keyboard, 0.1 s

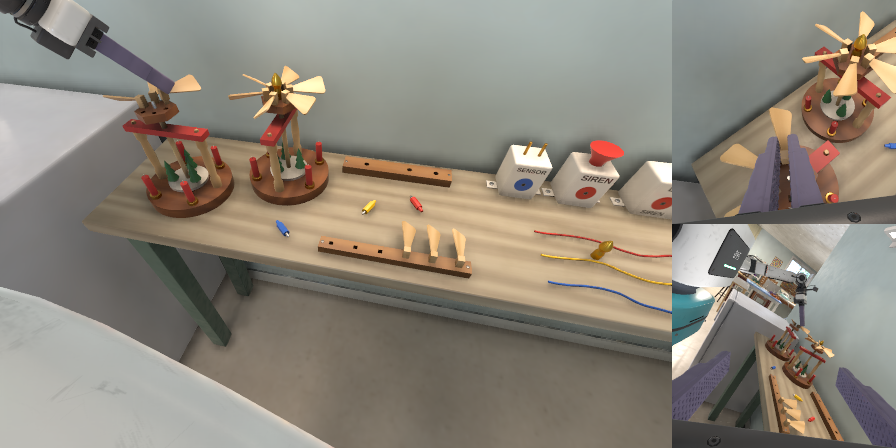R 360 204 41, -87 7 48, 41 -43 80, 128. L -305 236 539, 42 79 45, 73 0 -68, 11. Base. Head 24 49. Camera 467, 0 75 66, 100 0 0

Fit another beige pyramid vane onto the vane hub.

L> f3 x11
